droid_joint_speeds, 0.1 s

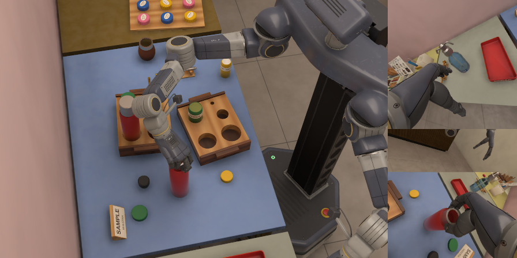R joints 26 86 -71 59 110 -89 -66, 551 -86 201, 0 0 -100, -17 99 0, 37, tips 15 20 124, 24 71 125, 6 72 125, -10 40 64, -21 40 57. L joints 65 68 -32 87 56 -103 -6, 485 462 262, 0 0 -100, -100 0 0, 96, tips 15 12 123, 21 -106 124, 4 -106 125, -13 -107 122, -28 -104 102. Torso joints 541. Base. Camera 1028 593 1657, -34 -43 -84, -80 60 1

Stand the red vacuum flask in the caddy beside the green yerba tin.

[0.00, 0.00, 0.00, 0.00, 0.00, 0.00, 0.00, 0.78, 0.001, 0.009, -0.002, 0.001, -0.009, -0.001, 0.000, 0.000, 0.000, 0.000, 0.000, -0.019, 0.000, 0.000, 0.000, 0.00, 0.00, 0.00, 0.00, 0.00, 0.00, 0.00, 0.00, 0.000, 0.000, 0.000, 0.000, 0.000, 0.000, 0.000, 0.000, 0.000, 0.000, 0.000, 0.000, 0.000, 0.000, 0.000, 0.000, 0.000, 0.000, 0.00]
